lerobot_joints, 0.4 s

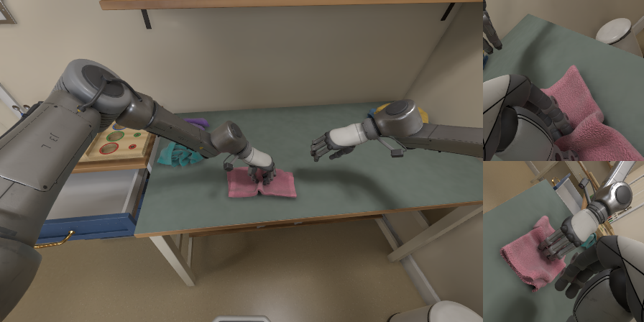R joints 66 75 -89 87 -29 43 68, 627 -287 901, 29 15 -94, -7 99 14, 42, tips 14 21 134, 25 80 135, 7 80 135, -11 80 131. L joints 91 28 -124 81 -4 18 85, 603 -71 800, 5 -2 -100, 4 100 -2, 15, tips 16 -37 134, 24 -67 135, 7 -68 135, -11 -68 131. Torso joints 692. Base. Head 0 46. Camera 136 -2 1391, 69 0 -72, 0 -100 0
{"right_j1.pos": 65.8, "right_j2.pos": 75.2, "right_j3.pos": -89.3, "right_j4.pos": 87.3, "right_j5.pos": -28.6, "right_j6.pos": 42.9, "right_j7.pos": 68.1, "right_grip.pos": 40, "right_thumb_x.pos": 13.8, "right_thumb_y.pos": 21.5, "right_thumb_z.pos": 133.8, "right_index_x.pos": 25.0, "right_index_y.pos": 79.6, "right_index_z.pos": 135.4, "right_middle_x.pos": 6.5, "right_middle_y.pos": 79.6, "right_middle_z.pos": 135.4, "right_ring_x.pos": -11.5, "right_ring_y.pos": 80.1, "right_ring_z.pos": 131.4, "left_j1.pos": 91.1, "left_j2.pos": 27.7, "left_j3.pos": -123.7, "left_j4.pos": 80.6, "left_j5.pos": -3.6, "left_j6.pos": 17.6, "left_j7.pos": 85.1, "left_grip.pos": 14, "left_thumb_x.pos": 16.3, "left_thumb_y.pos": -36.6, "left_thumb_z.pos": 133.9, "left_index_x.pos": 24.3, "left_index_y.pos": -67.0, "left_index_z.pos": 134.5, "left_middle_x.pos": 6.6, "left_middle_y.pos": -67.8, "left_middle_z.pos": 135.0, "left_ring_x.pos": -11.4, "left_ring_y.pos": -67.7, "left_ring_z.pos": 131.5, "t1.pos": 691.7, "forward.pos": 0.0, "left.pos": 0.0, "turn_left.pos": 0.0, "pan.pos": 0.1, "tilt.pos": 45.9}

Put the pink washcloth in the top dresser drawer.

{"right_j1.pos": 65.8, "right_j2.pos": 75.2, "right_j3.pos": -89.3, "right_j4.pos": 87.2, "right_j5.pos": -28.6, "right_j6.pos": 42.9, "right_j7.pos": 68.1, "right_grip.pos": 40, "right_thumb_x.pos": 14.1, "right_thumb_y.pos": 21.3, "right_thumb_z.pos": 133.8, "right_index_x.pos": 24.9, "right_index_y.pos": 79.3, "right_index_z.pos": 135.4, "right_middle_x.pos": 6.6, "right_middle_y.pos": 79.5, "right_middle_z.pos": 135.4, "right_ring_x.pos": -11.5, "right_ring_y.pos": 79.9, "right_ring_z.pos": 131.4, "left_j1.pos": 90.8, "left_j2.pos": 27.5, "left_j3.pos": -123.8, "left_j4.pos": 80.3, "left_j5.pos": -3.6, "left_j6.pos": 17.7, "left_j7.pos": 85.0, "left_grip.pos": 0, "left_thumb_x.pos": 20.4, "left_thumb_y.pos": -70.8, "left_thumb_z.pos": 118.1, "left_index_x.pos": 22.5, "left_index_y.pos": -47.3, "left_index_z.pos": 127.3, "left_middle_x.pos": 5.7, "left_middle_y.pos": -56.7, "left_middle_z.pos": 130.6, "left_ring_x.pos": -11.4, "left_ring_y.pos": -62.7, "left_ring_z.pos": 131.5, "t1.pos": 691.4, "forward.pos": 0.1, "left.pos": 0.0, "turn_left.pos": 0.0, "pan.pos": 0.1, "tilt.pos": 45.9}
